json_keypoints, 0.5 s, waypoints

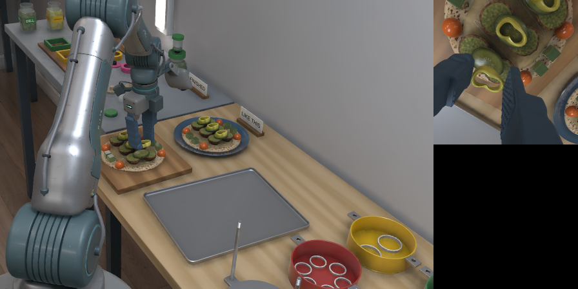R 547 299 92, 9 1 -100, 99 7 9, 35. Base. Camera -392 -594 868, 70 50 -52, 62 -78 9
{"arm": {"points": [535.6, 297.9, 211.2, 519.5, 296.6, 89.1, 574.3, 300.4, 94.4]}, "base": [0.0, 0.0, 0.000]}

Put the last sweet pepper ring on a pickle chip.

{"arm": {"points": [533.6, 304.1, 202.7, 518.0, 303.9, 80.8, 571.5, 303.0, 85.7]}, "base": [0.0, -0.1, 0.000]}
